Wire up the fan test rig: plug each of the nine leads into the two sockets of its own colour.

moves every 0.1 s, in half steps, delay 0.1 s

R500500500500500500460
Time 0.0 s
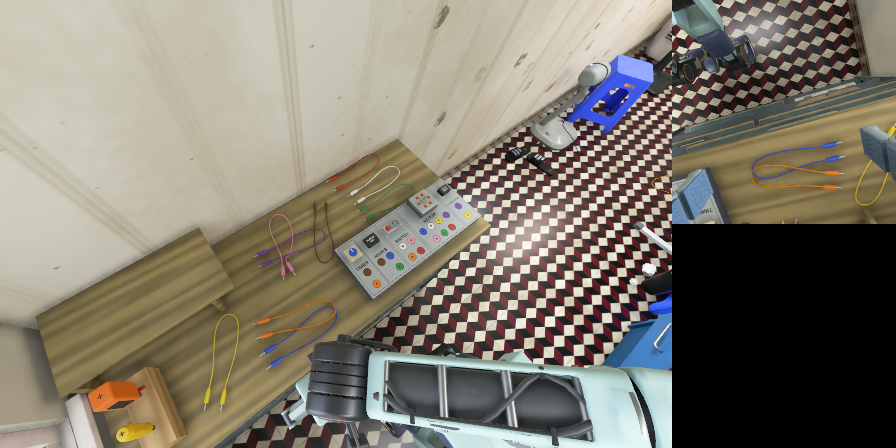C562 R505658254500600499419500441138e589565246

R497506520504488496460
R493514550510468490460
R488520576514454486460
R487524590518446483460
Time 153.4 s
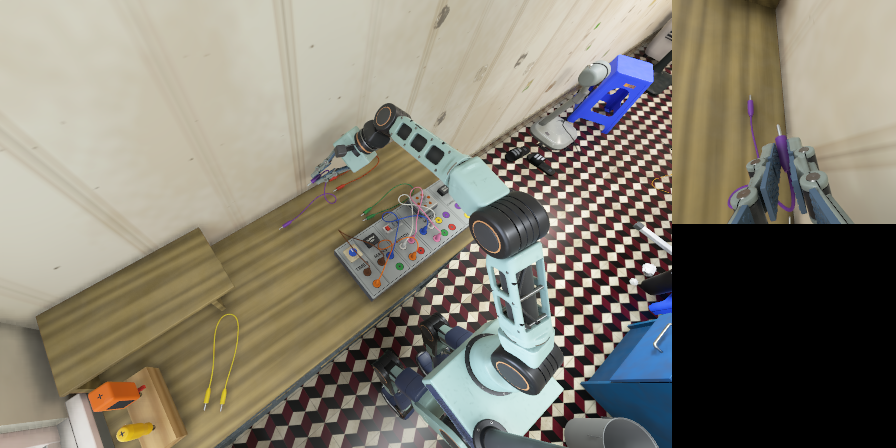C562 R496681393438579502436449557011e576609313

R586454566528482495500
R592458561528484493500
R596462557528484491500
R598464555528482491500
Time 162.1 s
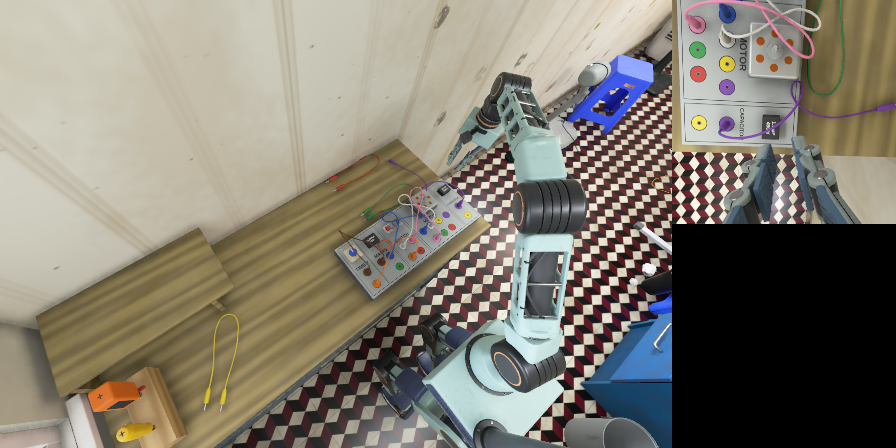C562 R601687413493600504422492561020e594609323

R463516545507558522500
R467520541509556530500
R471528539511554534500
R475536533511552538500
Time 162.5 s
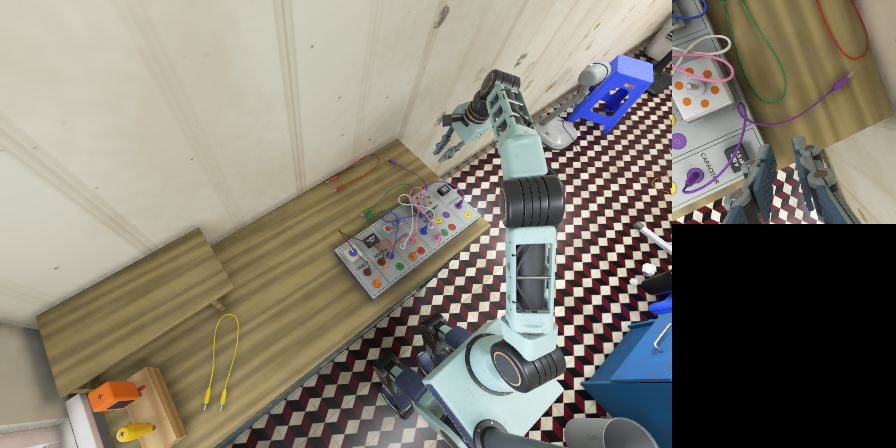C562 R592690423482598511458482589020e593614328

R477538529509550542500
R483542524505546542500
R485548522503546544500e518502505
R485552520501546546500
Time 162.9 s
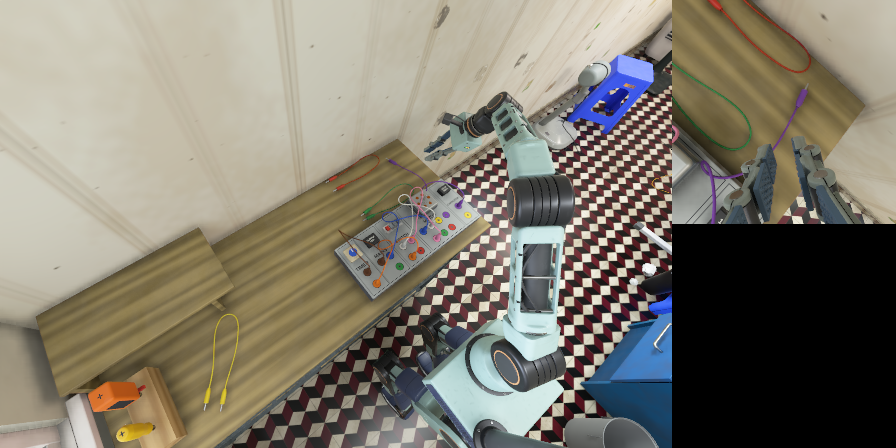C562 R587697429464590525496472596020e597612328

R485554518499542546500
R487558518493542548500
R485560518489540546500
R482558517489532538500
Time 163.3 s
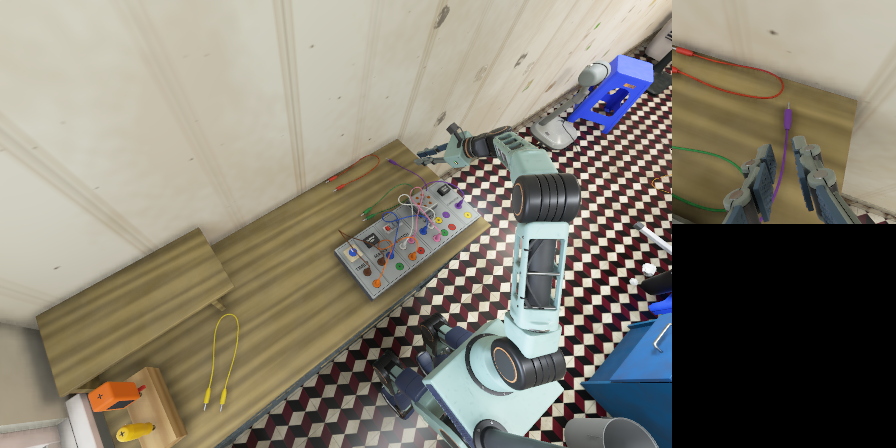C562 R583710434444572541542482589020e602615332

R486552514489524526500
R492532508492514514500
R496510502
hold
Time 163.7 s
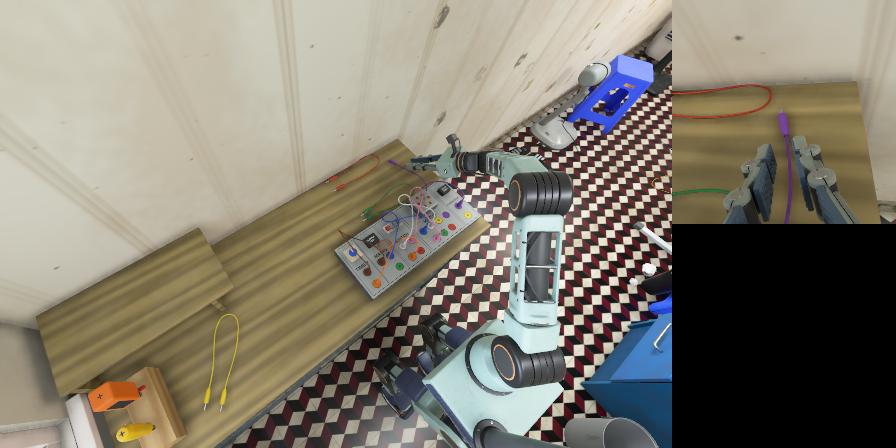C562 R580721437438563547560500580020e605622338

hold
R482510513500500500500
R465522525
R457528531
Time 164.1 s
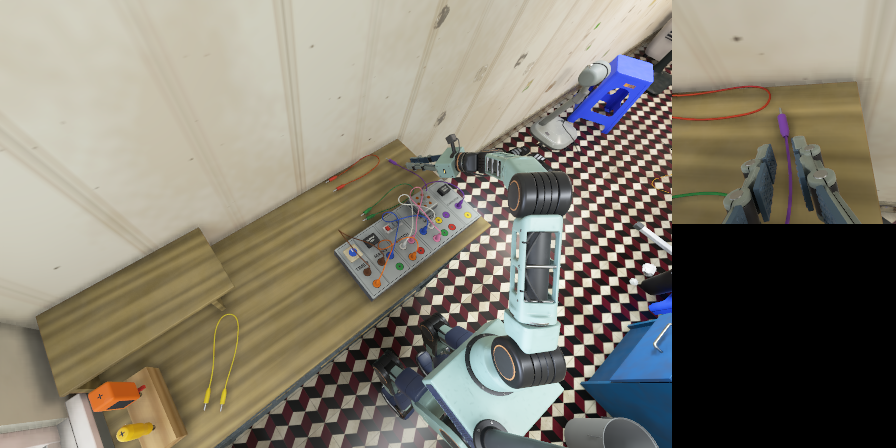C562 R579722438438563547560500580020e605623339

R459528531
R467528525
R475528519
R484522512502502500500
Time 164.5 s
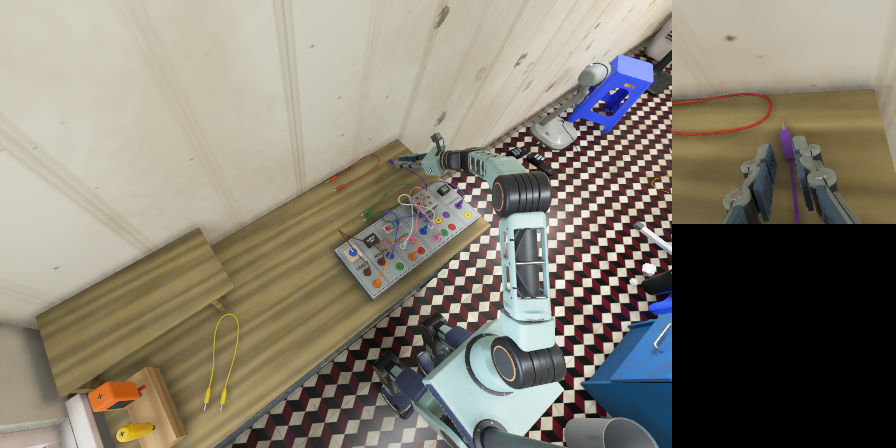C562 R571727444438563546560500580020e601630343

R490520506
R496510502
hold
hold
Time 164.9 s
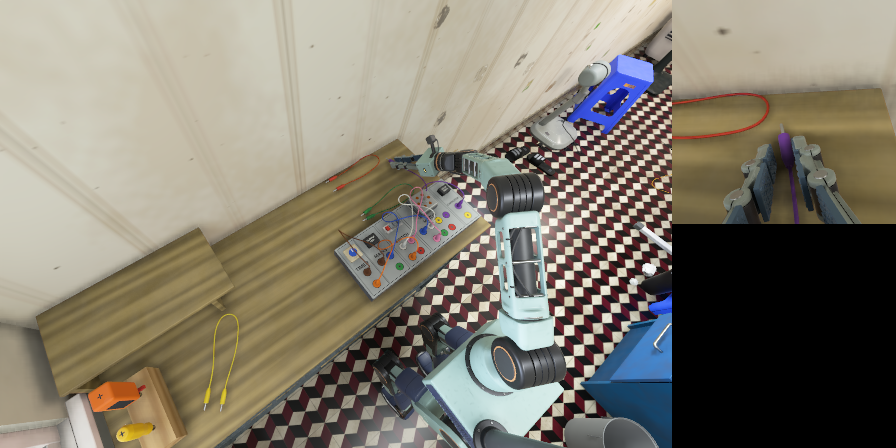C562 R568731446438563548561500579020e601633345

R498506502498500500480
hold
hold
hold
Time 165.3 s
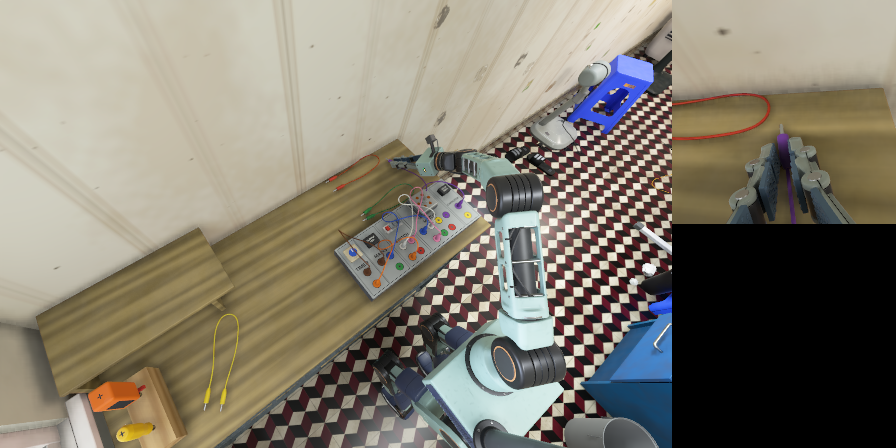C562 R568731446438563547560501580013e601633345

R502504500
hold
R506486496504496496500
R512456486510488492500e495468480
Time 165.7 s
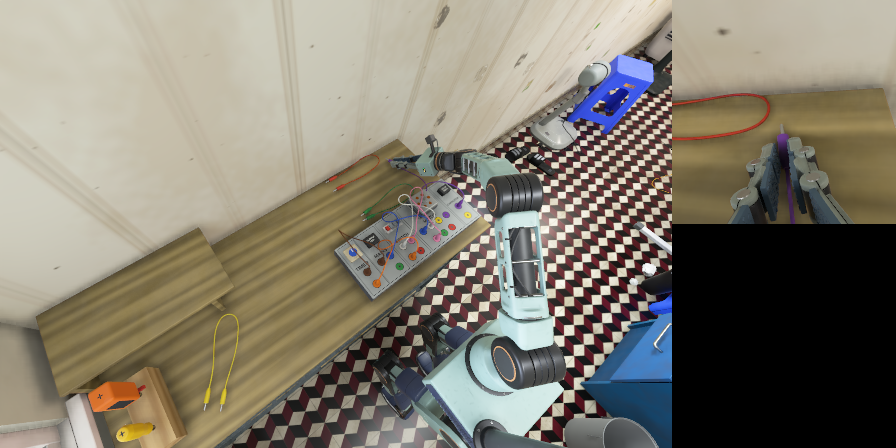C562 R567731447438563547561500580011e601633345

R515432476518476483500
R521430467527464475500
R525438463533456471500
R527440461533452471500
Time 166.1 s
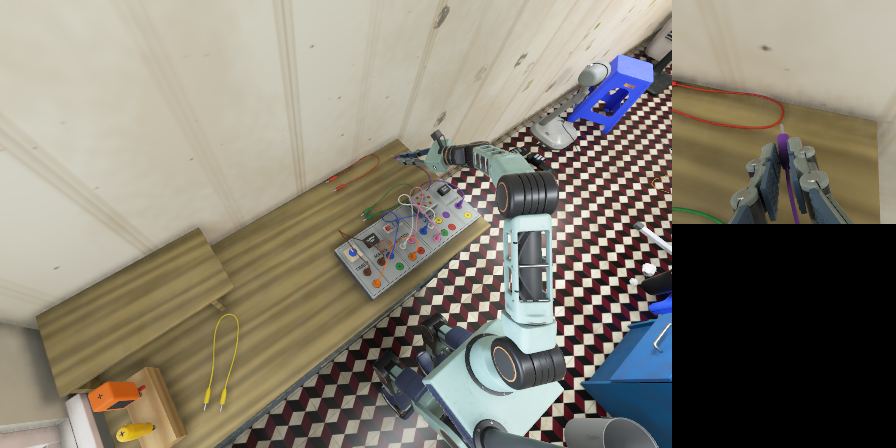C562 R572718441438564545541478588011e601624339

R525442461533452469500
R525446461533452469500
R527448459535452469500
R529452455535452471500
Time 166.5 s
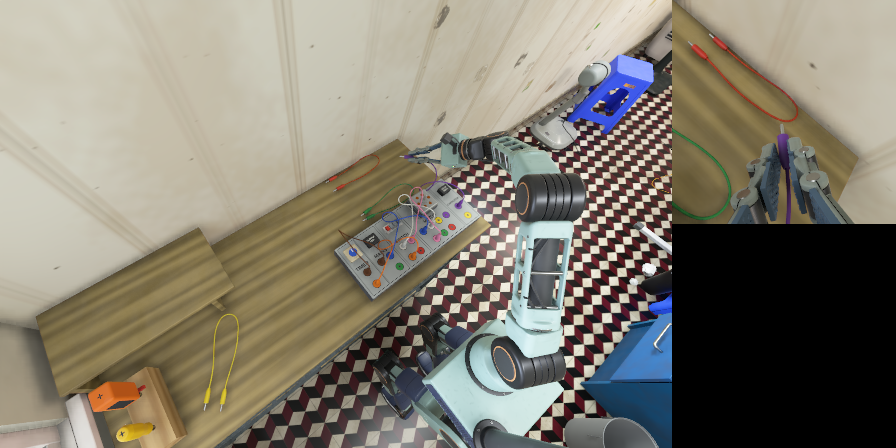C562 R577705432438567540500449586011e603614331

R531458451533454471500
R533462447533454469500
R534468445533452469500
R536474443533452469500
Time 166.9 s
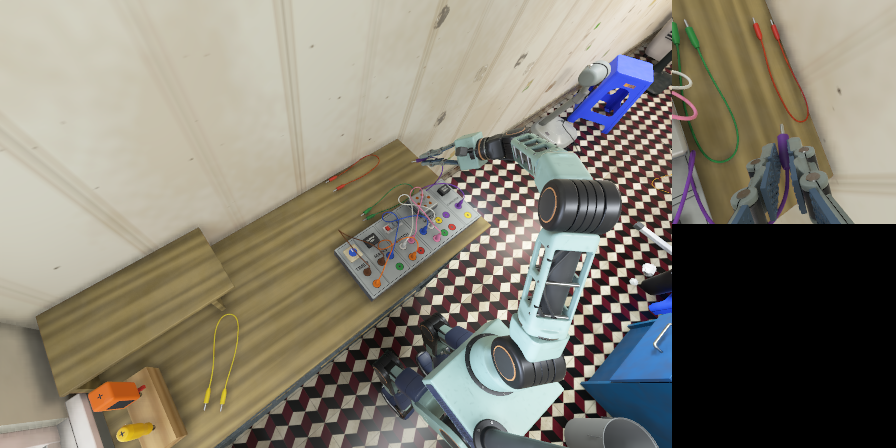C562 R583697423440570538464434566011e606605321

R536480443533454469500
R536486441535454469500
R538494441533452471500
R538498439533452469500
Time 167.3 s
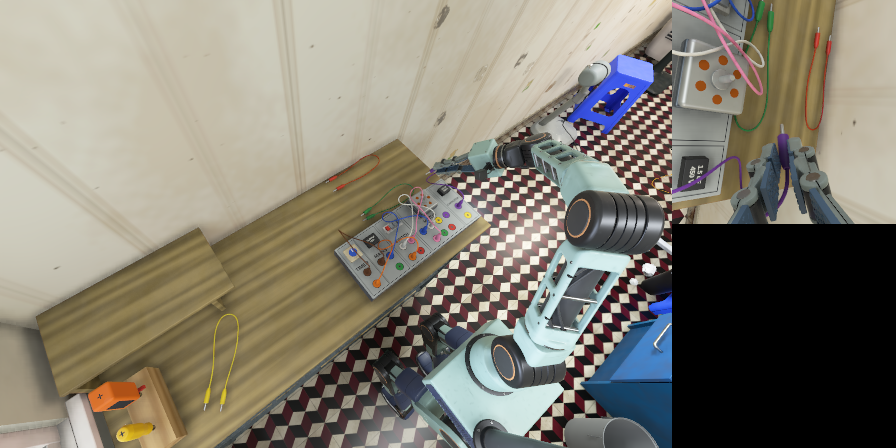C562 R593692408444574537428435523011e610598310

R536500439533452469500
R538500439535452469500
R538502439535454469500
R538506439533454469500
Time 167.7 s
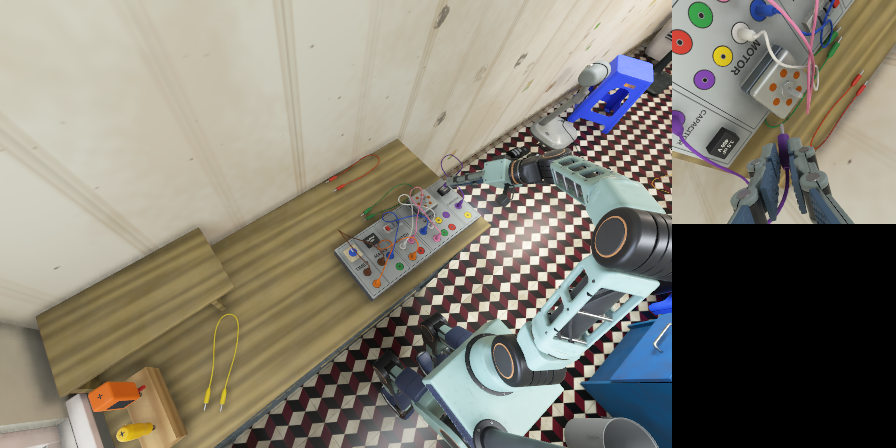C562 R601692395448577538414453478011e613593298

R534512443531454469500
R531524453531456471500
R519544467529460473500
R509570482527462475500
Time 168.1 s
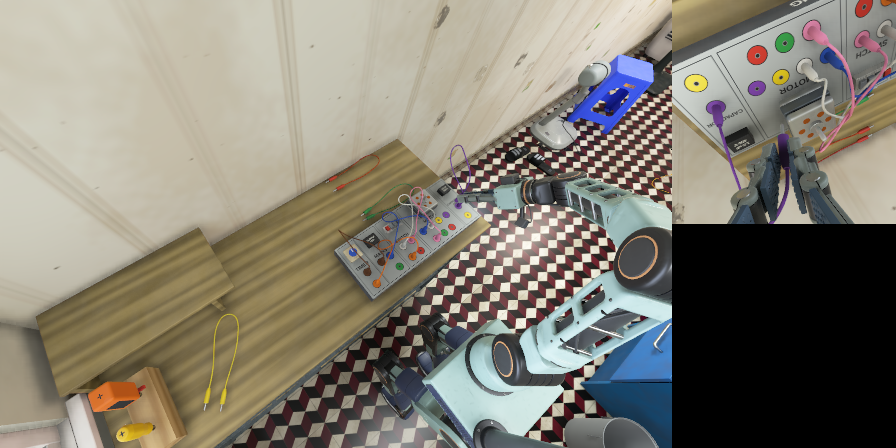C562 R609696383452578541421482442011e615590288

R500578496521470479500
R492566508512484490500
R490544510504494496500
R494520506
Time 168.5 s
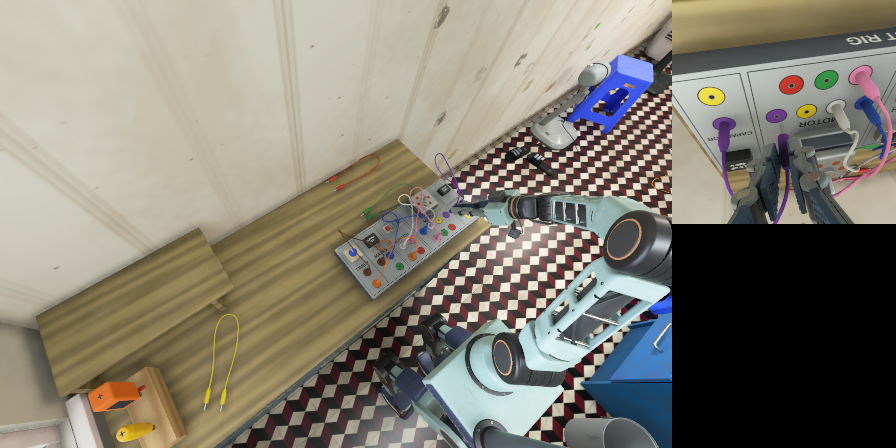C562 R608711383454578543432499427011e616592296

hold
hold
hold
hold
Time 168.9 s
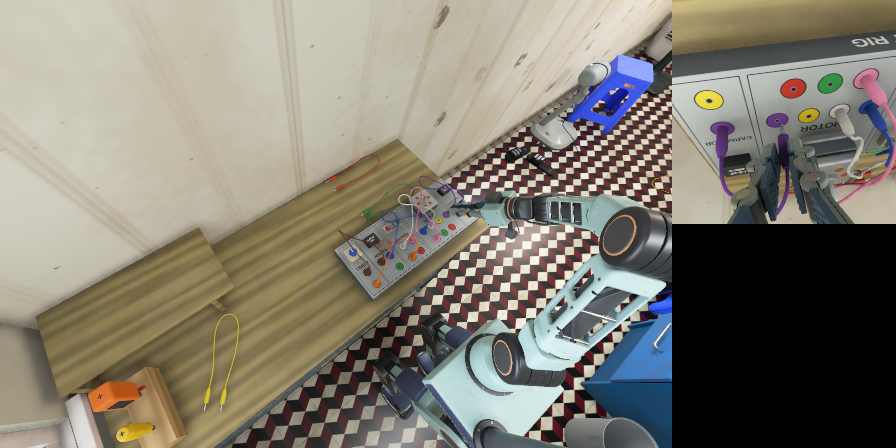C562 R608712383454578543432499427011e616593298

hold
hold
hold
hold
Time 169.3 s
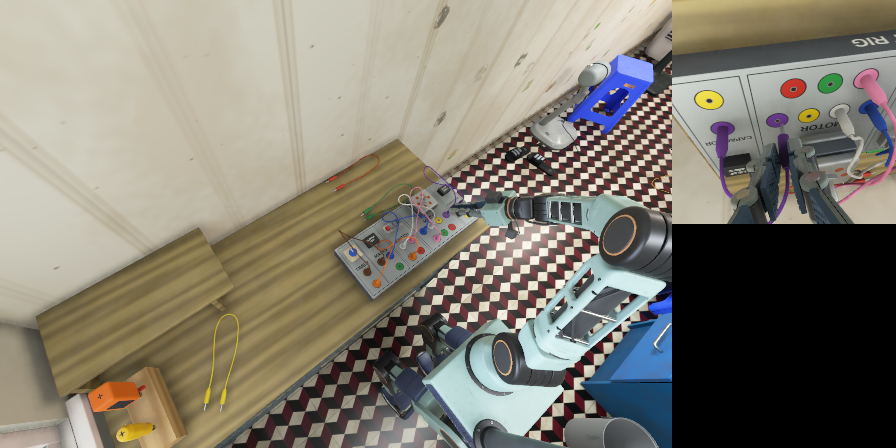C562 R608712383454578543432499427011e616593298

hold
hold
hold
hold
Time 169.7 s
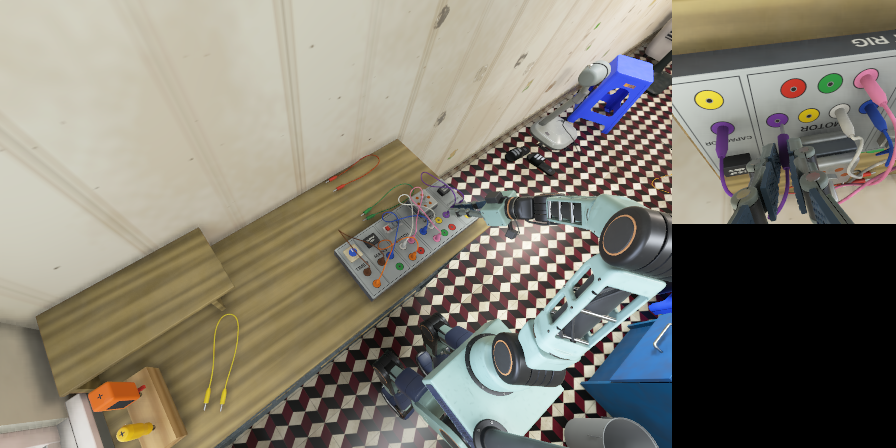C562 R608712383454578543432499427011e616593298

hold
hold
hold
hold
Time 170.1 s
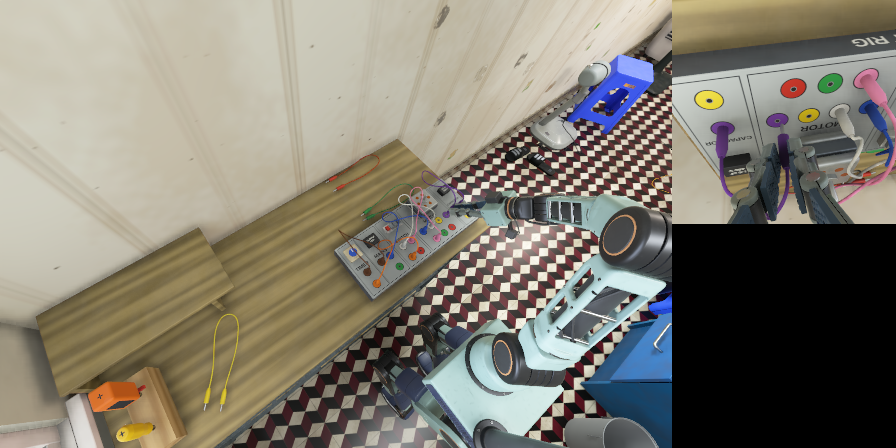C562 R608712383454578543432499427011e616593298

hold
hold
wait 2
R498502502506500496500
R498506504510500490500
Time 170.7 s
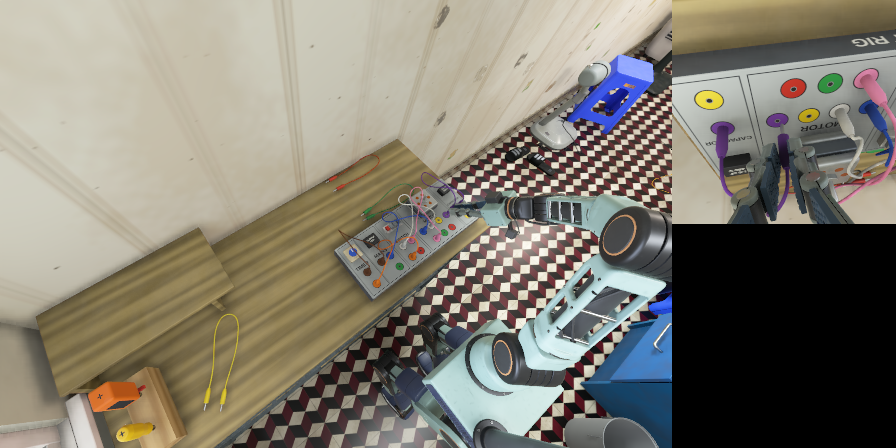C562 R608712383454578543432499427011e616593298

R498508504508500492500
R498508502
R500508500
R500508500
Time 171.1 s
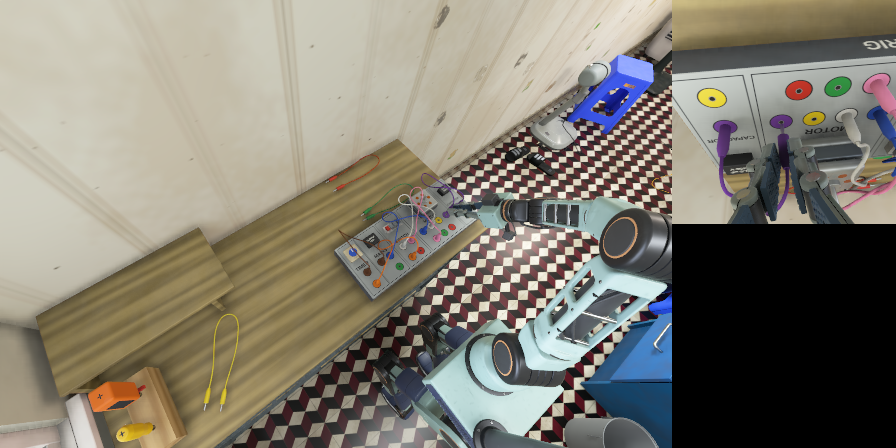C562 R607714384457578546432506427011e616593298

R500510500
R500512500
R500512500
R500512500
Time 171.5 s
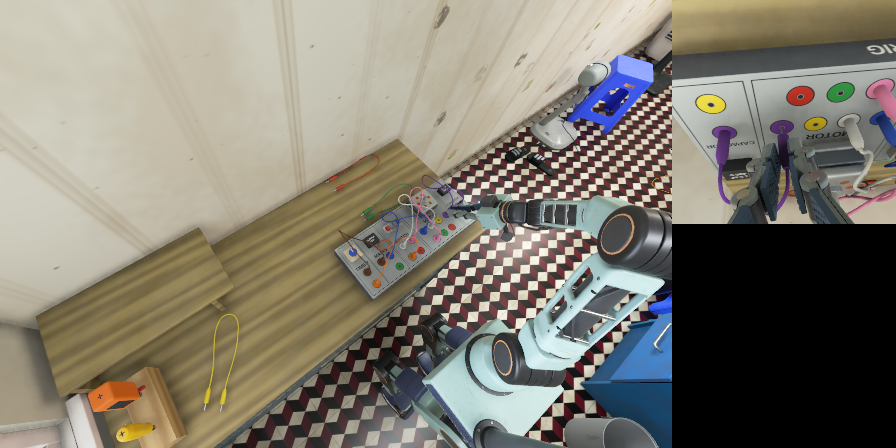C562 R607716384457578547432506427011e616593300

R500512500
R500512500
R500514500500500498500
R502518500
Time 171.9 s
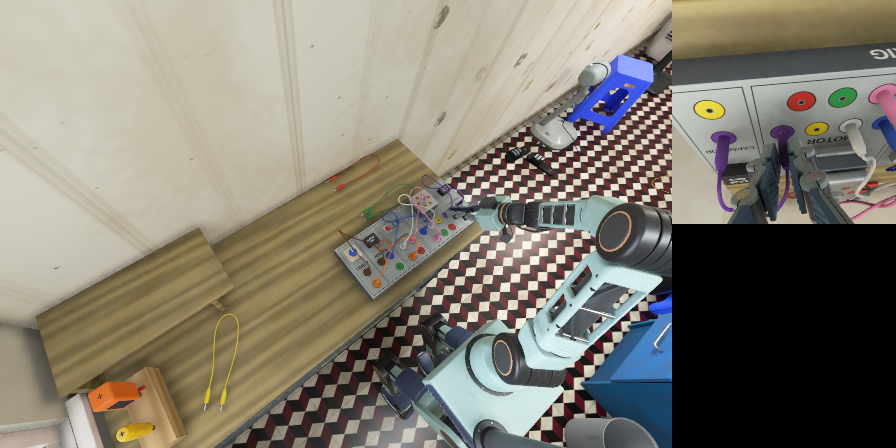C562 R607717384457577547432506427011e616594301

R502520500
R502520500
R502522500
R502526500
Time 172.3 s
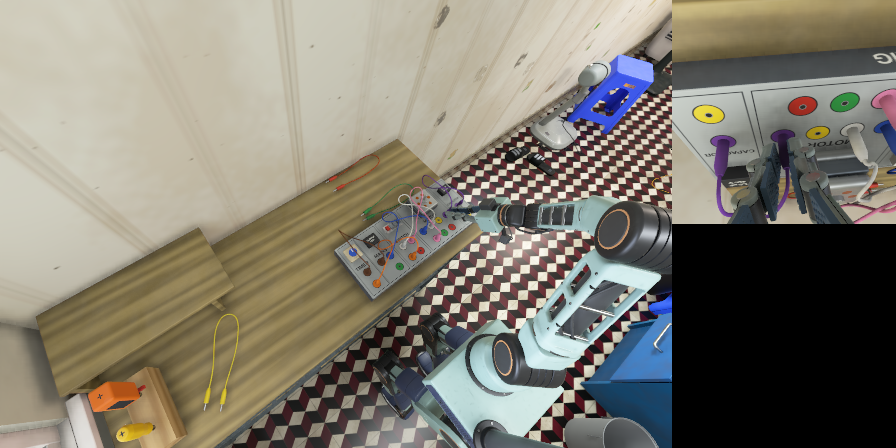C562 R608719384457576548432507427011e617594302

R500502502500500500500
R500502500498500498500
hold
hold
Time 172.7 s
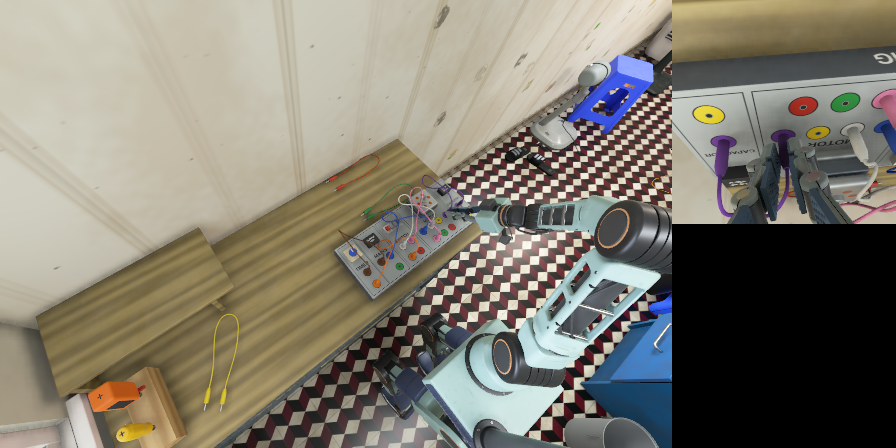C562 R608719384456576548432507427011e617594302

hold
hold
R500502500498500498510
R502502500498502498509
R502500500498502498500
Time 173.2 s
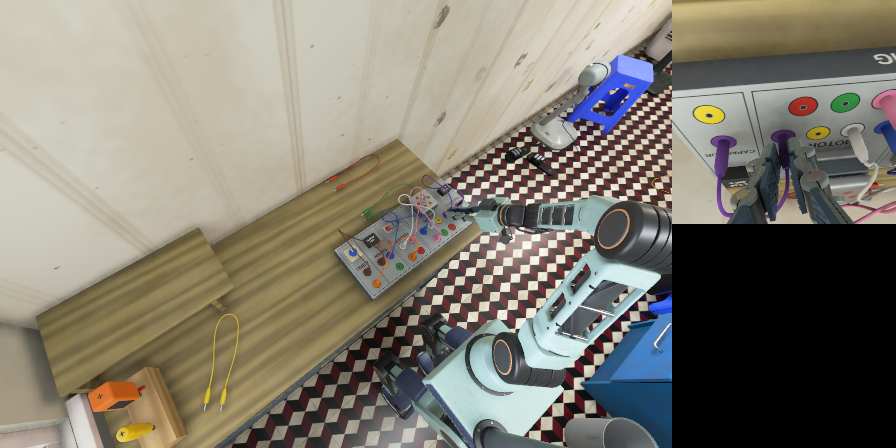C562 R608719384457577547432507427012e617594302

hold
hold
R506480492
R515450478498500500500
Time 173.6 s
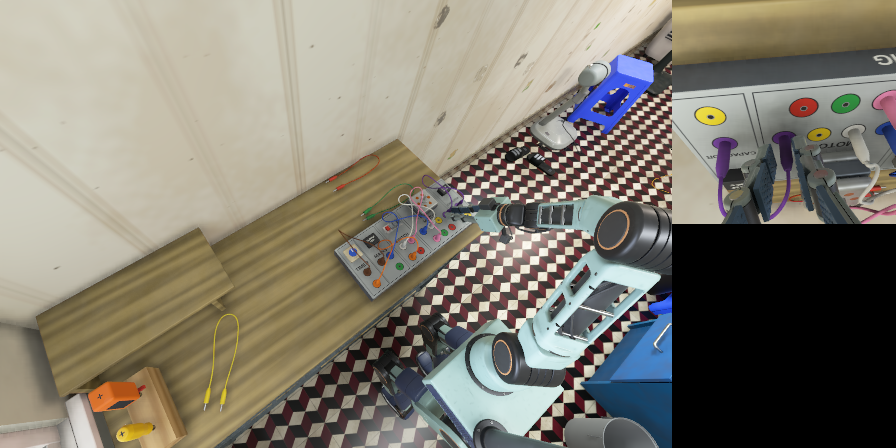C562 R608719384458578547432507427020e616594302

R515420472492502498500
R507404476482506497500
R491408480476508497500
R477424481476508495500
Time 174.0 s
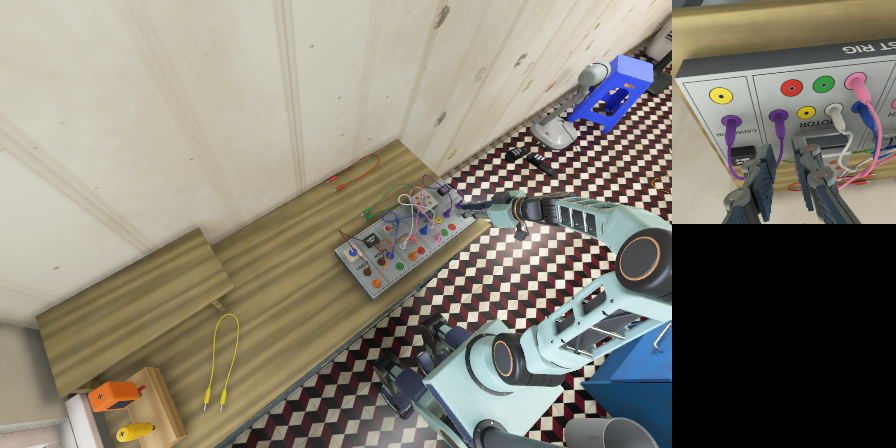C562 R610703379460581543430503428020e615589286

R453442471474508493500
R429458460474510493500
R411472450472512493500
R400484443470514493500
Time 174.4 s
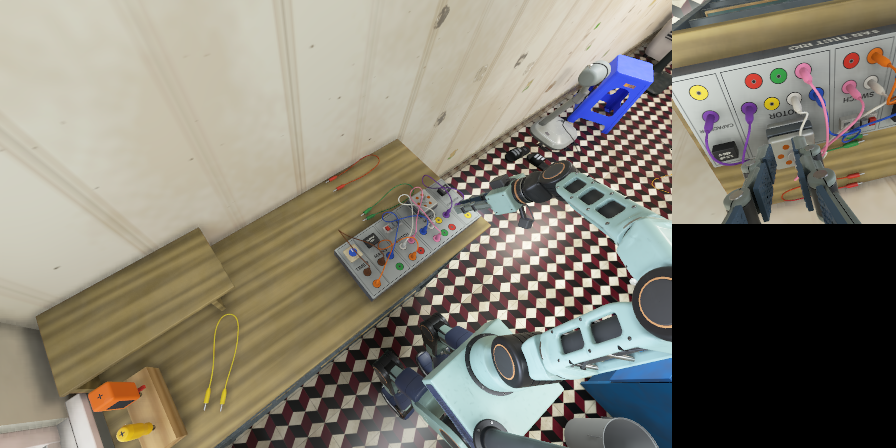C562 R600689372467590529425494434020e614587273

R396494439468514491500
R396498439468514491500
R392498437468516491500
R394500439470516491500
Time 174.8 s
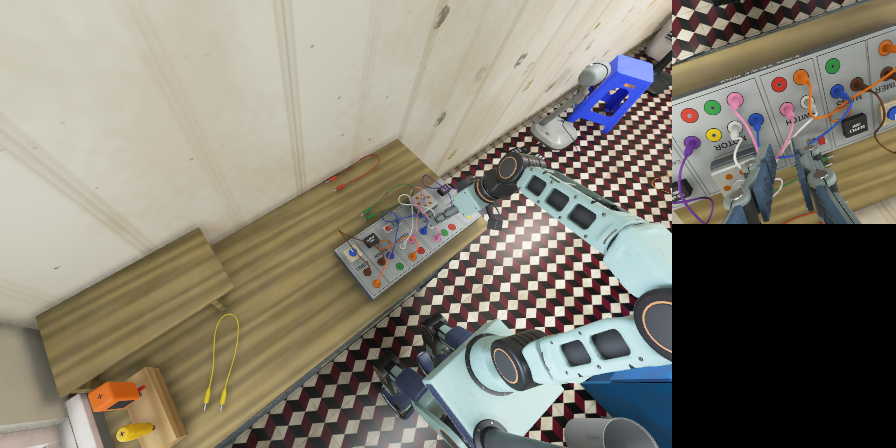C562 R581687360475596513419486443020e612587271

R396502439472516493500
R394502439472516493500
R392500437472516493500
R394500437474516493500
